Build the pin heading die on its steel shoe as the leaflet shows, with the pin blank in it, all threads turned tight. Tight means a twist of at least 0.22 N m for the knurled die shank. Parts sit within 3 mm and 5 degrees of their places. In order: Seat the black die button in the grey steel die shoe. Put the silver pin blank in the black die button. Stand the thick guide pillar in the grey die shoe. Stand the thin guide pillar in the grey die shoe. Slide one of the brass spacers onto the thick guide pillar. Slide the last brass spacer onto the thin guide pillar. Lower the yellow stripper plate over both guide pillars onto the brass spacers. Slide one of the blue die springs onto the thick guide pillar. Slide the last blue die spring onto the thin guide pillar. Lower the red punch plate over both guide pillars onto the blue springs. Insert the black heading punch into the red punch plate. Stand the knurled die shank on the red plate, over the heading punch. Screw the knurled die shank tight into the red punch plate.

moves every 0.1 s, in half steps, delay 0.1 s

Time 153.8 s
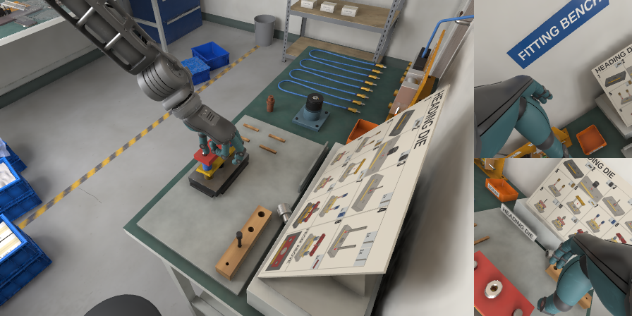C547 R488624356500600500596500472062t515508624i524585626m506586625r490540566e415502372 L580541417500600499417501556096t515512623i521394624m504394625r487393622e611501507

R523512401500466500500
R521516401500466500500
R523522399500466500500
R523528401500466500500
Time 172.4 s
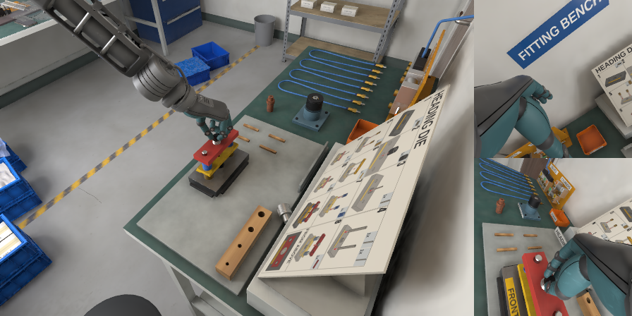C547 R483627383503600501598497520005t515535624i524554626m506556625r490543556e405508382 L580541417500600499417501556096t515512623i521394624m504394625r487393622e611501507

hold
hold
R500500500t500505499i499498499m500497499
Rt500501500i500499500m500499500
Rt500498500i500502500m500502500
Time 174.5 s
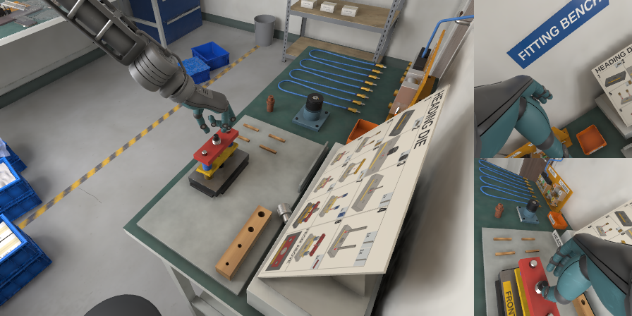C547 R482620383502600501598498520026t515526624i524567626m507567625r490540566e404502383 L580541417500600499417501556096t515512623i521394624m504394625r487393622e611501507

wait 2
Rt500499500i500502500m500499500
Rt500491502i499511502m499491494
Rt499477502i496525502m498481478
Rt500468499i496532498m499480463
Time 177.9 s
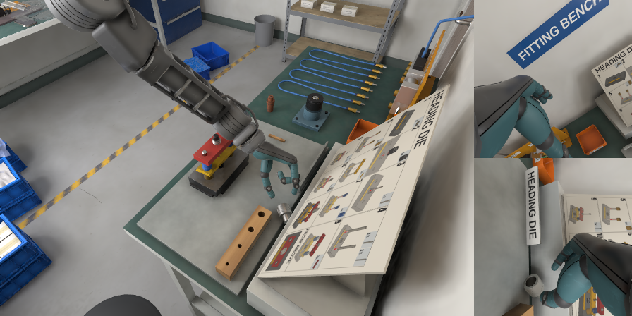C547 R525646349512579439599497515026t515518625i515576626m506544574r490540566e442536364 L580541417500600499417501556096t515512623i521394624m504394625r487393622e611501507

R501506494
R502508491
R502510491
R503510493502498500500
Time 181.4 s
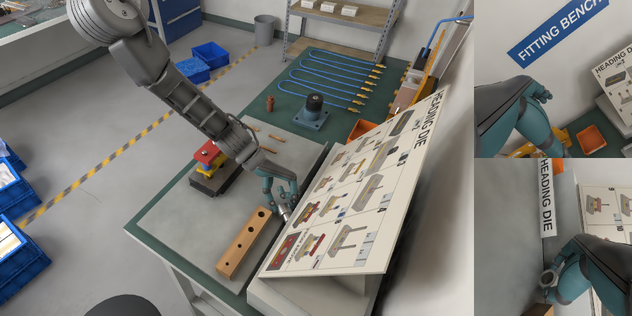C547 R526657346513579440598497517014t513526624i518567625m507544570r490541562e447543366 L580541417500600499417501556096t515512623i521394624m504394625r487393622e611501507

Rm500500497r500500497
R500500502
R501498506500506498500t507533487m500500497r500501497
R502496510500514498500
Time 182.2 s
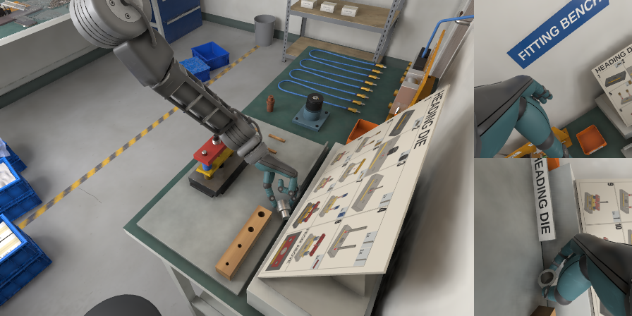C547 R525656349503579439600496500015t517526624i515567625m507545563r490542556e448545367 L580541417500600499417501556096t515512623i521394624m504394625r487393622e611501507

R501498522500530500500
R498498527498530500500
R495500532498530500500e516520509
R492500537500530500500e516520509
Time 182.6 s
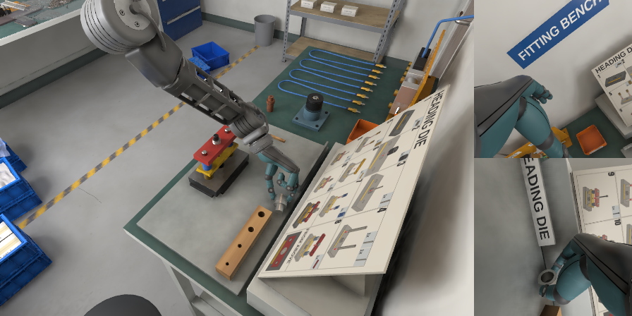C547 R525656354489579439597496478015t520526624i515567625m507545563r490542556e451549369 L580541417500600499417501556096t515512623i521394624m504394625r487393622e611501507

R490500539500528500500t500533486i506469487r500501500
R488500539500528500500
R491502533500524500500t499533487
R495504522498518502500
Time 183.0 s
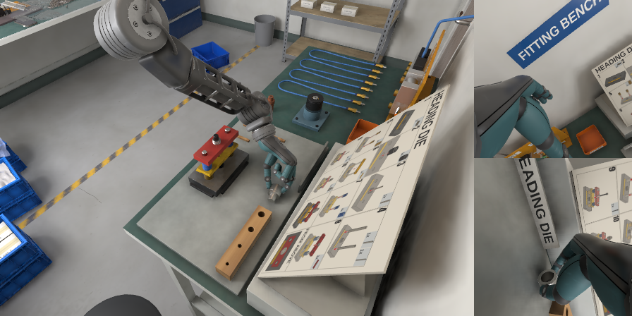C547 R522656362477579443591496458015t520526624i515567625m507545563r490543556e453554372 L580541417500600499417501556096t515512623i521394624m504394625r487393622e611501507

R497502513
R499500506500502500500
hold
R500500498t499533487i506468487
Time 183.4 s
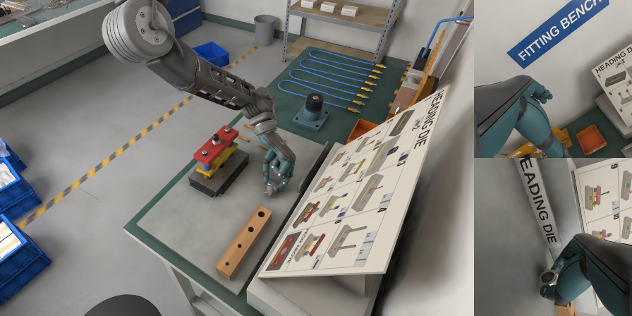C547 R521657365474579444588496453015t518526624i515567625m507545563r490543556e454555373 L580541417500600499417501556096t515512623i521394624m504394625r487393622e611501507

hold
hold
R500500498
R502502498
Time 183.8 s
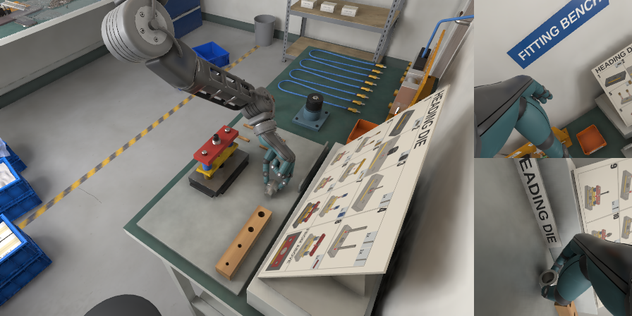C547 R521657365474579444588496453015t516527624i515568625m507545563r490543556e454555373 L580541417500600499417501556096t515512623i521394624m504394625r487393622e611501507

hold
hold
hold
hold
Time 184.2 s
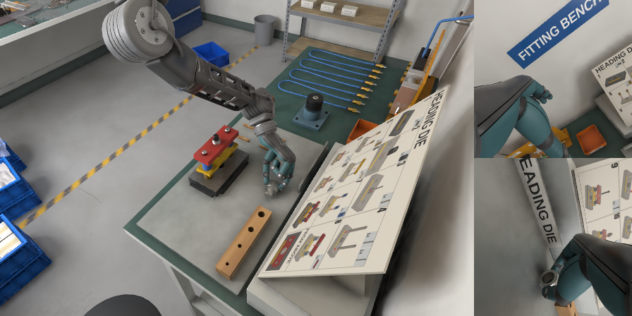C547 R521657365474579444588496453015t515527624i515568625m507545563r490543556e454556373 L580541417500600499417501556096t515512623i521394624m504394625r487393622e611501507

R500502500
R500506500
hold
R500498500
R498498500
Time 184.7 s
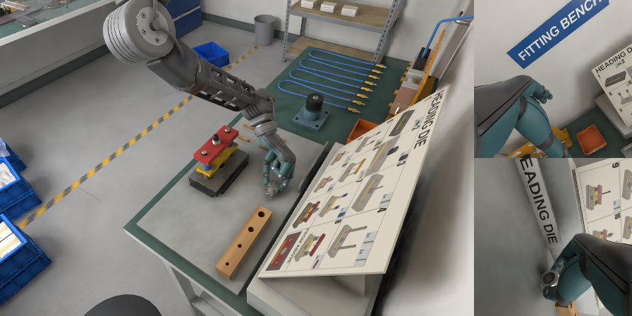C547 R522658364474579444588496453014t514527624i515568625m507545563r490543556e454556373 L580541417500600499417501556096t515512623i521394624m504394625r487393622e611501507

hold
hold
hold
hold
Rt503526491i505472490
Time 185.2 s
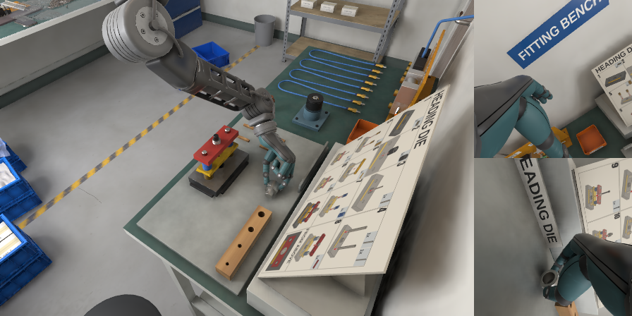C547 R521657365474579444588496453014t514527624i515568625m507545563r490543556e454556373 L580541417500600499417501556096t515512623i521394624m504394625r487393622e611501507

R500500498t501510498i502489498
Rt500499500i500501500
Rt500497500i499503500
Rt500496500i499505500
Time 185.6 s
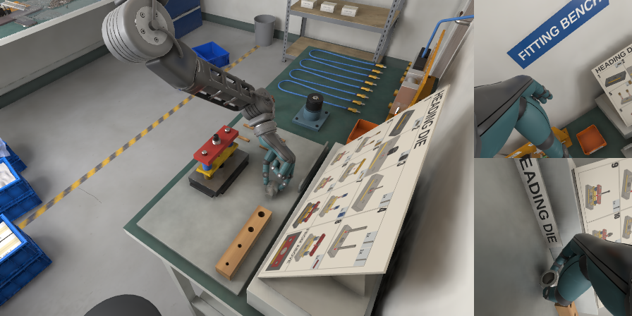C547 R521657364474579444588496453017t513525624i515570626m507545563r490543556e454556373 L580541417500600499417501556096t515512623i521394624m504394625r487393622e611501507

Rt501489500i500510500m500499504r500498504
Rt501491500i500507500m500500506r500497506
Rt501495500i500503500m500500506r500497507
Rm500500506r500499506
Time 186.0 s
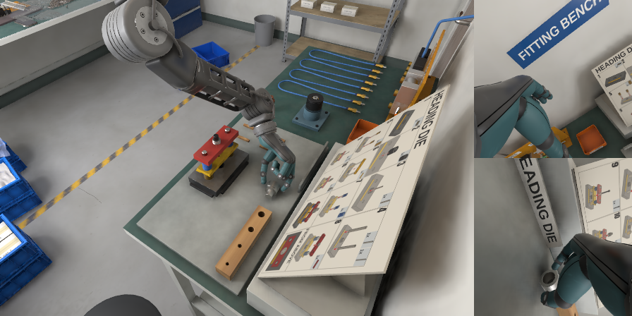C547 R521657364474579444588496453031t514516624i515578626m507544568r490541561e454556373 L580541417500600499417501556096t515512623i521394624m504394625r487393622e611501507

Rt501501500m500499505
hold
Rr500500501
Rm500500501
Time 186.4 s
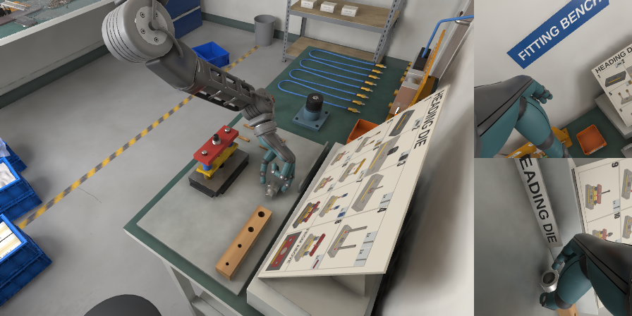C547 R521657364474579444588496453029t515516624i514578626m507544574r490540566e454556373 L580541417500600499417501556096t515512623i521394624m504394625r487393622e611501507

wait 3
R500498500
R500484500
R500466500
R500458500
R500460500
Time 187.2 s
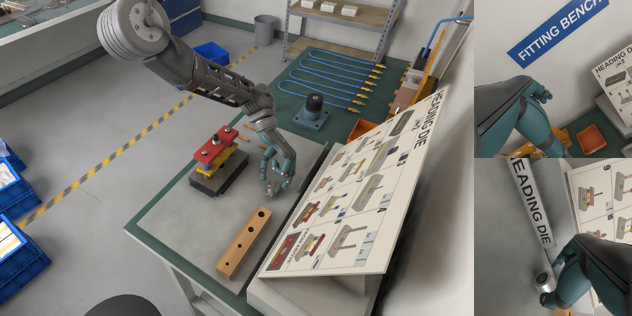C547 R521651364474579444588496453029t515516624i514578626m507544574r490540566e452553371 L580541417500600499417501556096t515512623i521394624m504394625r487393622e611501507

R500476500
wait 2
R500500502
hold
R500500500i501501500
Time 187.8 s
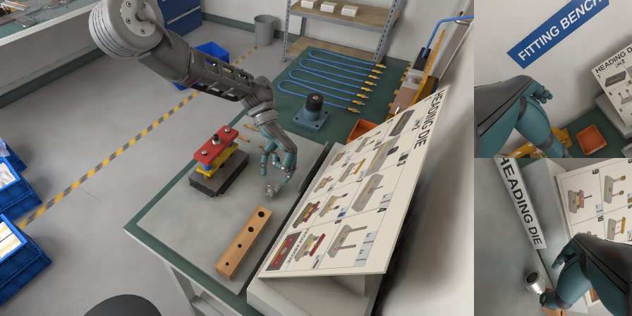C547 R521648364474579444588496453029t515516624i514578626m507544574r490540566e450551370 L580541417500600499417501556096t515512623i521394624m504394625r487393622e611501507

Rt500494501i502507501m499500510
Rt500484501i505517501m498509530
Rt500477500i505522499m499536546
Rt500478498i506519497m500558538
Ri505511498m502546519
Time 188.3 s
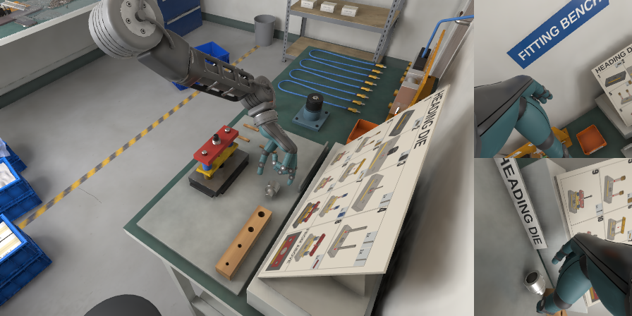C547 R521648364474579444588496453069t515497625i520598626m504564616r490540566e450551370 L580541417500600499417501556096t515512623i521394624m504394625r487393622e611501507

Ri503505499m502528503
Rm501512500
hold
R500500500502502500500t500508501i500496501m500495499
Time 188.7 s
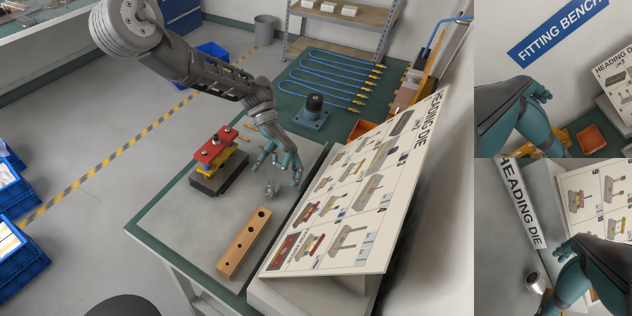C547 R521648364474579444588496453096t515488623i523606624m506605626r490540566e450551370 L580541417500600499417501556096t515512623i521394624m504394625r487393622e611501507

R497500497513500493500t500516501i500488501m500489499
R494498491526500486500t500515501i500487501m500489500
R490498482542500478500t500512500i500489500m500487500
R489498478557498471500t500513500i500489500m500488500
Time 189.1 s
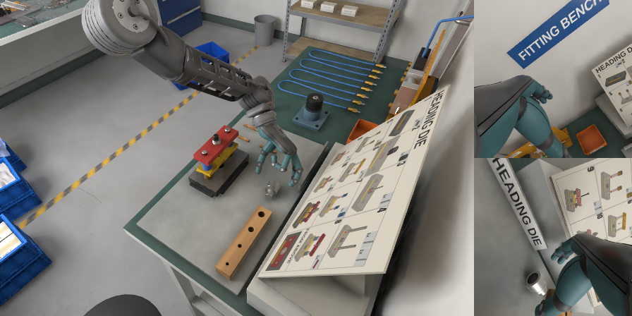C547 R521649364479587455588497452075t515503624i523593626m506594625r490540566e445545368 L580541417500600499417501556096t515512623i521394624m504394625r487393622e611501507

R487498476565498467500t500507500i500489500m500488500
R487498476565498467500t500506500i500490500m500495500
R489500478561498468500t500504500i500496500m500495500
R491500479557498471500t500503500i500497500m500496500
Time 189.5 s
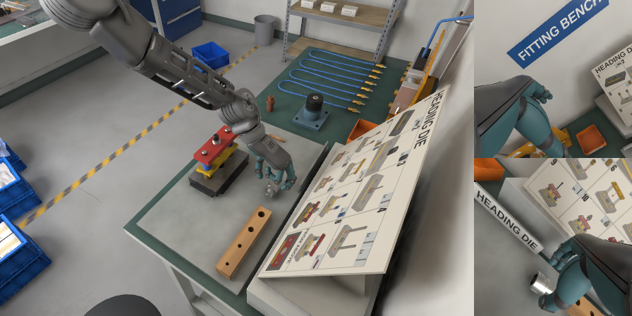C547 R519649360502600499588498453053t515513624i523580626m506582625r490540566e436533365 L580541417500600499417501556096t515512623i521394624m504394625r487393622e611501507

R490504484552498476500t500505499i500497499
R489504486545500480500t500501500i500498500
R489506488541500481500
R492506490538500479500
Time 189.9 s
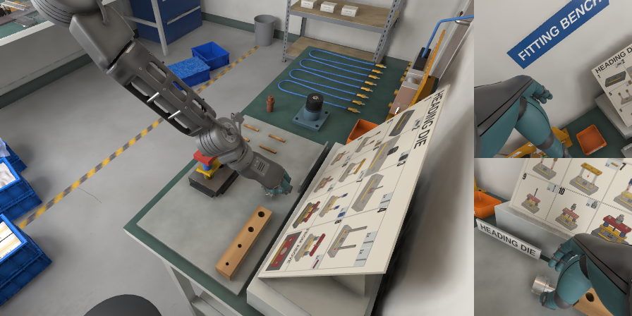C547 R518649358518592534588500453046t515517624i523577625m506578625r490540566e432538369 L580541417500600499417501556096t515512623i521394624m504394625r487393622e611501507

R495504489535500482500
R496502491530500485500
R499500494516500490500
hold
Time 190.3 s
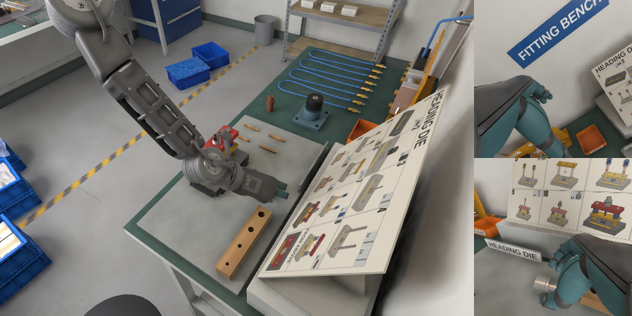C547 R517649356528579554588501453047t515516624i523577626m506578625r490540566e434544372 L580541417500600499417501556096t515512623i521394624m504394625r487393622e611501507

hold
hold
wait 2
R500500502
hold
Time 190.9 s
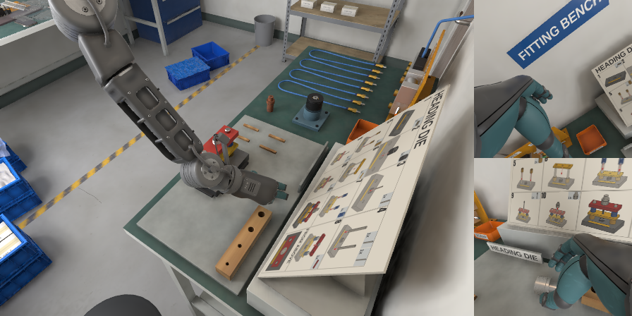C547 R517649357529579555588500453047t515516624i523577626m506578625r490540566e434544372 L580541417500600499417501556096t515512623i521394624m504394625r487393622e611501507

R500500502
hold
hold
R502502502500498500500
R513512512500494500500
